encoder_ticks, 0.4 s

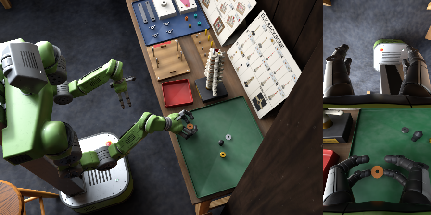R joints -6 -14 60 88 25 -98 124, 627 -163 844, 80 0 -60, 0 -100 0, 30, tips 18 -23 131, 18 23 130, -18 22 131, -18 -23 130. L joints -3 -63 96 83 112 157 -155, 342 184 715, 0 0 -100, 0 -100 0, 126, tips 18 74 147, 18 -74 147, -18 -74 147, -18 74 147. Torso joints 475. Base. Camera 401 -746 2196, 7 47 -88, 96 -28 -7
1983,1885,2735,3055,2335,933,3463,30,18,-23,131,18,23,130,-18,22,131,-18,-23,130,2015,1329,3143,2996,3320,3839,282,126,18,74,147,18,-74,147,-18,-74,147,-18,74,147,475,0,0,2048

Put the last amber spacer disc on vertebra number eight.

1982,1883,2732,3056,2333,937,3461,19,18,-19,131,18,17,130,-18,19,131,-18,-22,131,2014,1330,3143,2994,3320,3839,282,126,18,74,147,18,-74,147,-18,-74,147,-18,74,147,475,0,0,2048
